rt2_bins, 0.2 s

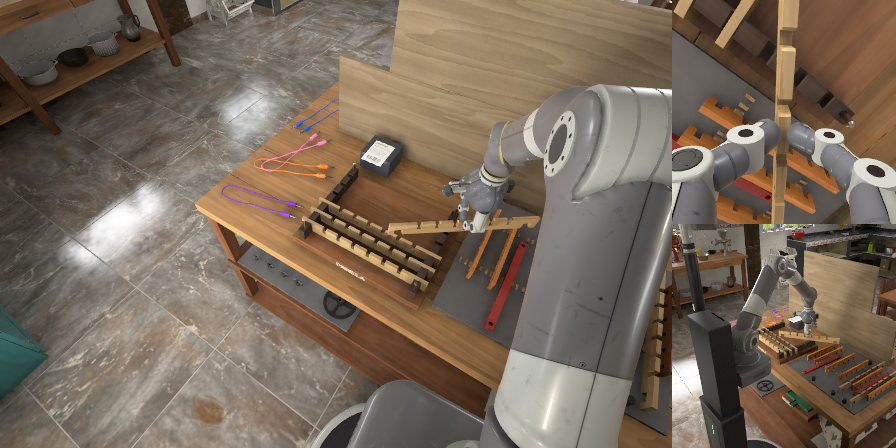R 646 143 161, 6 4 -100, 85 53 7, 4, tips 0 -15 175, 30 100 174, 0 13 177, -30 108 170. Base. Camera 4 192 872, 52 28 -81, 48 -88 0

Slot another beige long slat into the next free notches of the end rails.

0 123 167 128 128 128 100 255 128 128 128 128 125 130 128 128 128 128 128 128 128 128 128
